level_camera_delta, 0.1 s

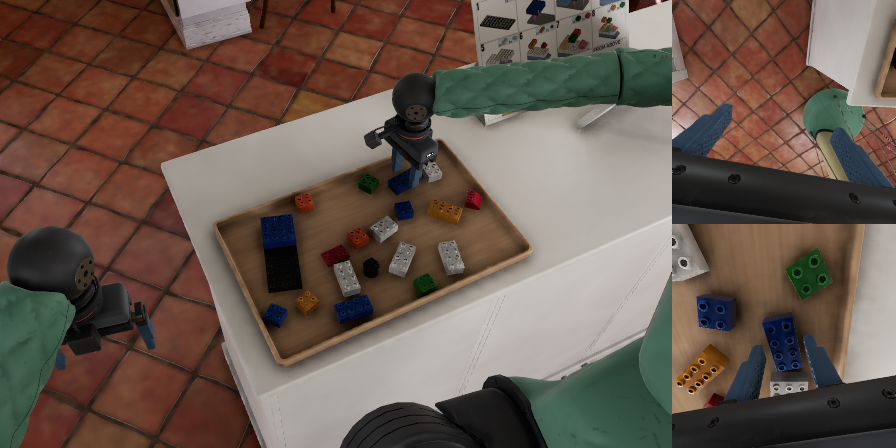R 153 994 879, 0 100 0, -59 0 81, 43. L -309 803 388, 0 100 0, 97 0 26, 110. Base. Camera 1033, 1 80 60, 100 -1 0

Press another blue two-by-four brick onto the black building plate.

R500511500500500500500 L500500500500500500500 B500500500
